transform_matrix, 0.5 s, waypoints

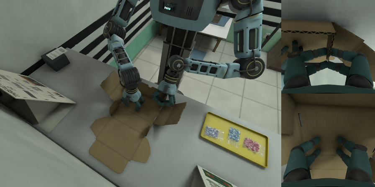R 490 -41 18, 0 0 -100, -3 100 0, 41, tips 18 -28 131, 19 30 131, -19 30 131, -19 -28 131. L 451 100 58, 55 1 -84, -2 100 0, 0, tips 19 6 107, 19 -7 107, -19 -6 108, -19 4 106. Base. Camera 793 178 653, -50 -28 -82, -48 88 -1
right matrix: -1.000 -0.026 0.004 0.490 -0.026 1.000 0.004 -0.041 -0.004 0.004 -1.000 0.018; gripper: 0.041; thumb: 0.018 -0.028 0.131; index: 0.019 0.030 0.131; middle: -0.019 0.030 0.131; ring: -0.019 -0.028 0.131
left matrix: -0.836 -0.018 0.549 0.451 -0.018 1.000 0.006 0.100 -0.549 -0.004 -0.836 0.058; gripper: 0.000; thumb: 0.019 0.006 0.107; index: 0.019 -0.007 0.107; middle: -0.019 -0.006 0.108; ring: -0.019 0.004 0.106
base: 0.000 0.000 0.000

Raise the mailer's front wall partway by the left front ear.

right matrix: -1.000 -0.028 -0.004 0.488 -0.028 1.000 -0.004 -0.042 0.004 -0.004 -1.000 0.007; gripper: 0.043; thumb: 0.019 -0.030 0.131; index: 0.019 0.030 0.132; middle: -0.019 0.029 0.132; ring: -0.019 -0.029 0.132
left matrix: -0.820 -0.018 0.571 0.466 -0.017 1.000 0.007 0.101 -0.571 -0.004 -0.821 0.036; thumb: 0.019 -0.002 0.100; index: 0.019 0.006 0.096; middle: -0.019 0.006 0.096; ring: -0.019 -0.007 0.096
